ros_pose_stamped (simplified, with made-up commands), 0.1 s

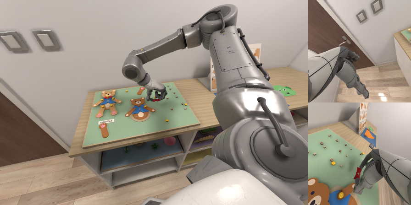R 509 -336 84, 0 0 -100, -41 -91 0, 22, tips 15 23 122, 18 76 124, 7 48 69, -11 45 62. L 565 369 334, 0 0 -100, -100 0 0, 104, tips 9 10 133, 25 -112 135, 6 -113 135, -11 -113 131. Base. Head -35 42. Camera 123 -48 500, 61 -43 -67, -57 -82 0
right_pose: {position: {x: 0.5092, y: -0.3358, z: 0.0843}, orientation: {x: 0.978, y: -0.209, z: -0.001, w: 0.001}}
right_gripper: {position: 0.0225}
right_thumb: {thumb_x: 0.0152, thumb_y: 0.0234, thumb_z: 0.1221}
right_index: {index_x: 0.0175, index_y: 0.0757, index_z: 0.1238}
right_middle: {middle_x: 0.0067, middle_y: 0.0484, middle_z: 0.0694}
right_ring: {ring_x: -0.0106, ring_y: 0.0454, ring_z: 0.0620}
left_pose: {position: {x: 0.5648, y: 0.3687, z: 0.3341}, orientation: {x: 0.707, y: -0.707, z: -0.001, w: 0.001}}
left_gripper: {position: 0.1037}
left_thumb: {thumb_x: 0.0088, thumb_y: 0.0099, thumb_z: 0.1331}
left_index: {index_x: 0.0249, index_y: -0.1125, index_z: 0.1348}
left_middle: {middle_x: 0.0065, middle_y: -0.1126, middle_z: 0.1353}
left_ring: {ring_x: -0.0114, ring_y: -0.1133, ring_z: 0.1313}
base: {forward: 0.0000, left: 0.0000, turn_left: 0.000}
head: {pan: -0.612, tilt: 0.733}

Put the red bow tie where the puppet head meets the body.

right_pose: {position: {x: 0.5495, y: -0.2919, z: 0.0818}, orientation: {x: 0.979, y: -0.205, z: -0.001, w: 0.001}}
right_gripper: {position: 0.0072}
right_thumb: {thumb_x: 0.0152, thumb_y: 0.0286, thumb_z: 0.1211}
right_index: {index_x: 0.0182, index_y: 0.0712, index_z: 0.1221}
right_middle: {middle_x: 0.0067, middle_y: 0.0484, middle_z: 0.0693}
right_ring: {ring_x: -0.0105, ring_y: 0.0452, ring_z: 0.0623}
left_pose: {position: {x: 0.5646, y: 0.3687, z: 0.3343}, orientation: {x: 0.707, y: -0.707, z: -0.001, w: 0.001}}
base: {forward: -0.0001, left: 0.0000, turn_left: 0.000}
